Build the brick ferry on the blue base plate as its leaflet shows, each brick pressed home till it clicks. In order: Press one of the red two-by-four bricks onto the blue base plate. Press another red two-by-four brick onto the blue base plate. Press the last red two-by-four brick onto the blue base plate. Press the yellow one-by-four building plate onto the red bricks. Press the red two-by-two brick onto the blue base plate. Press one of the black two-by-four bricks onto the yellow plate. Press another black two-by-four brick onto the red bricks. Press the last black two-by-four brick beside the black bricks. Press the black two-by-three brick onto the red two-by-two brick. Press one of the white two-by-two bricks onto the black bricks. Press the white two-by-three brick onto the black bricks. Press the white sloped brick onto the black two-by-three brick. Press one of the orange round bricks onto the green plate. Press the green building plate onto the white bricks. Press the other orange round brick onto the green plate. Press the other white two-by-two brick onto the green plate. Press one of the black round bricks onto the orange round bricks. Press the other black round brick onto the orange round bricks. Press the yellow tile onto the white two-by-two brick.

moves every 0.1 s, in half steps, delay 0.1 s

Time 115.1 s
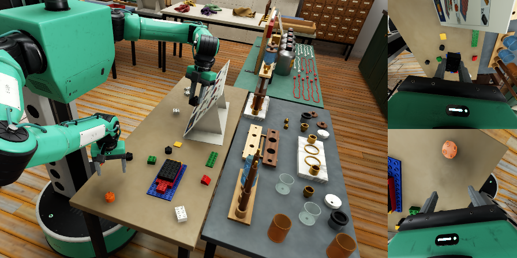C537 R437680414501600499403500476077e417584334 L510631468489598485582500443030e509592569

L458552410500488498500
L458552410498488499500
L458552410498486500500
L460554409500486500500
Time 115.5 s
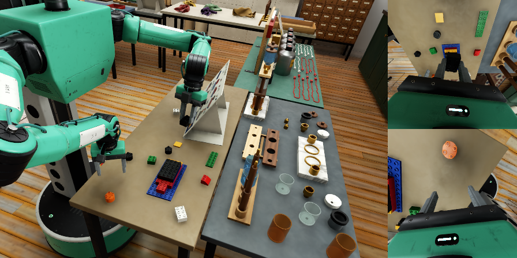C537 R437680414501600499403500476077e417584334 L502642448490598483587500451030e513598551

L460554409500488498500
L460554409500488498500
L460552409498488500500
L458552410498488500500
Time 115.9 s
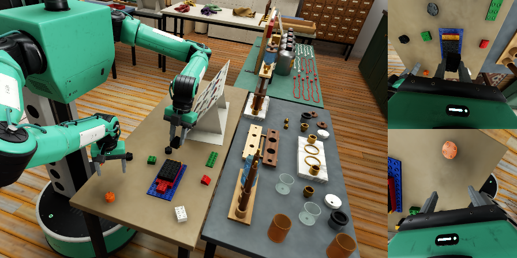C537 R437680414501600500403500476077e417584334 L495654428492598483591500459030e512605532

L461554411498488499500
L462554415500488498500e455568414
L466552424500488500500e442592426
L477552450500490500500e448578451
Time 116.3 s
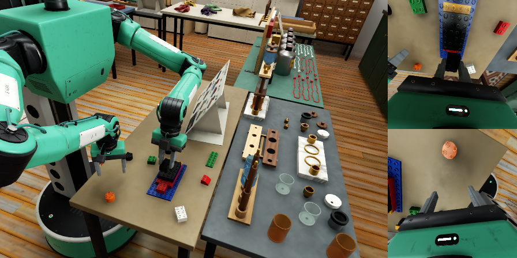C537 R437680413501600500403500476077e417584334 L487666410493598482594501467030e506614513

L489544474498494499500e467548475
L496526493
L498510500
hold
